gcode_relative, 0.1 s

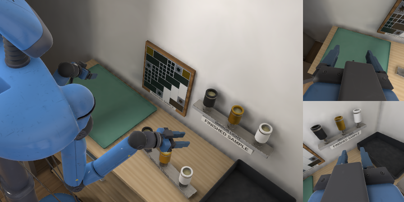R 467 -427 359, 83 -45 -32, -48 -88 0, 42. L 488 232 298, 73 23 -64, 18 -97 -14, 85. Base. Camera -364 -881 1573, 54 42 -73, 68 -73 8

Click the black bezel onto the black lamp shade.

T2 G91 G1 X-2.6 Y22.8 Z7.5 A0.0 B-2.7 C1.9 S84.5
